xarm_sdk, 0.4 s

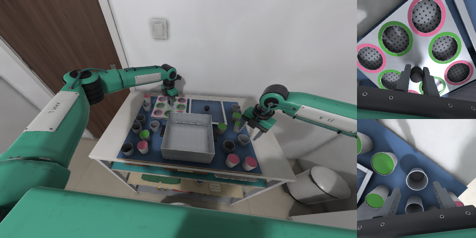R 506 -285 102, -1 0 -100, -71 -70 0, 67. L 733 128 59, -1 -1 -100, -70 -71 1, 23. Base. Camera 135 8 567, 67 8 -74, 11 -99 0
right.set_servo_cartesian([506.1, -284.9, 102.1, 179.9, 0.3, -45.4])
right.set_gripper_position(516)
left.set_servo_cartesian([732.7, 127.9, 59.0, 179.3, -0.2, -44.8])
left.set_gripper_position(180)
base.move(0.0, 0.0, 0.0)

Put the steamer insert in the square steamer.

right.set_servo_cartesian([505.9, -284.7, 102.3, 179.9, 0.3, -45.4])
left.set_servo_cartesian([732.6, 128.2, 126.8, 179.3, -0.3, -44.7])
left.set_gripper_position(11)
base.move(-0.1, 0.2, 0.0)
